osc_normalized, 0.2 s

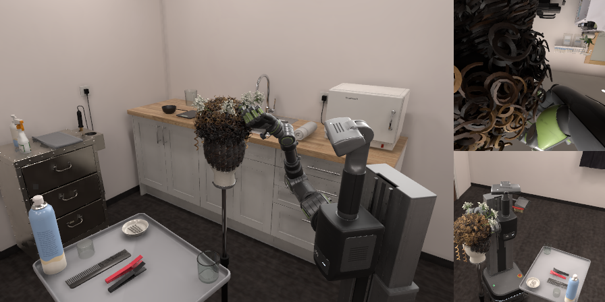R 331 -298 1343, 53 -36 77, 63 78 -7, 10, tips 16 32 113, 19 67 113, 6 50 70, -12 47 63, -26 44 58. Camera 575 769 1601, -16 -92 -37, -99 17 0

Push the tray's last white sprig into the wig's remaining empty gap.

[0.000, 0.000, 0.000, 0.000, 0.000, 0.000, 0.75, 0.000, 0.000, 0.000, 0.000, 0.000, 0.000, 0.000, 0.000, 0.000, 0.000, 0.000, 0.000, 0.000, 0.000, 0.000]
